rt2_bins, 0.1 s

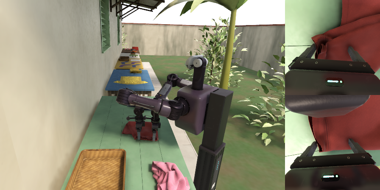R 325 87 824, 3 2 -100, 66 -75 0, 108. L 416 160 824, -3 -3 -100, 66 -75 0, 108. Base. Camera -451 1049 1625, 65 -68 -35, -72 -70 3

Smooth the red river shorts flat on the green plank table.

0 127 129 128 128 128 128 5 127 130 128 128 128 128 4 128 128 128
